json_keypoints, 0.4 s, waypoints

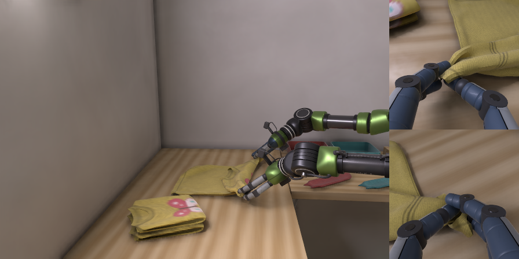R 631 -309 36, 73 -15 -67, -24 -97 -5, 0, tips 0 0 144, 12 -2 145, -12 7 147. L 611 51 36, 79 -4 -61, -7 -100 -2, 0, tips 0 -5 142, 12 -13 151, -12 -23 144. Base. Camera 443 1049 467, 31 -93 -23, -95 -31 -3
{"right": {"points": [544.0, -291.3, 115.9, 633.7, -299.2, 36.0, 629.0, -318.6, 35.1], "thumb": [0.0, -0.5, 143.9], "index": [11.5, -2.3, 144.9], "middle": [-11.5, 6.6, 147.0]}, "left": {"points": [516.1, 56.3, 109.6, 610.2, 41.0, 36.0, 611.6, 60.9, 36.5], "thumb": [0.0, -4.5, 142.0], "index": [11.5, -12.7, 151.2], "middle": [-11.5, -22.5, 144.2]}, "base": [0.0, 0.0, 0.000]}

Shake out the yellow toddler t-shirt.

{"right": {"points": [542.9, -297.0, 115.5, 636.8, -287.9, 36.3, 623.7, -341.4, 33.8], "thumb": [0.0, -29.9, 145.7], "index": [11.5, 27.9, 146.9], "middle": [-11.5, 26.8, 146.8]}, "left": {"points": [515.8, 62.1, 110.0, 608.4, 26.6, 36.0, 612.9, 87.0, 37.4], "thumb": [0.0, 31.0, 145.4], "index": [11.5, -30.8, 146.7], "middle": [-11.5, -32.8, 146.4]}}
